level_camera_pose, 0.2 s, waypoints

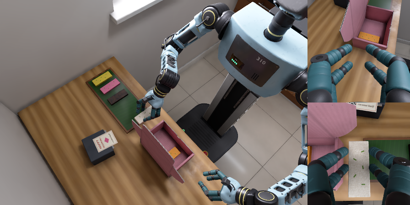R -3 936 426, -45 82 -36, -64 -1 77, 35, tips 19 -26 131, 19 25 131, -19 27 132, -19 -27 131. L 238 883 125, -65 64 41, 53 0 85, 23, tips 19 20 131, 19 -19 131, -19 -19 131, -19 20 131. Base. Camera 1079, 4 89 46, 100 -4 0
R499734357455582464436499577035t500500500i500500500m500500500r500500500 L559721281435564541553500585023t500500500i500500500m500500500r500500500 B500500500

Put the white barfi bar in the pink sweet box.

R507734347455582464437499578034m500492498r500507499 L560721281435564540553501585023t500499500 B500500499
